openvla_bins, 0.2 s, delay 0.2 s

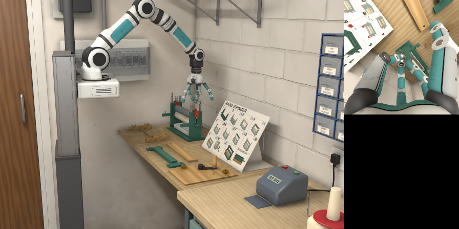R 136 -92 2325, -1 97 23, -37 -22 90, 15, tips 0 -14 147, 89 -29 145, 9 13 146, -11 13 147, -89 -29 145. Base. Camera 1598, 1 -97 -25

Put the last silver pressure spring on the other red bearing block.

129 137 149 128 126 128 0 128 128 128 128 128 128 128 128 128 128 128 128 128 128 128 128 128 128
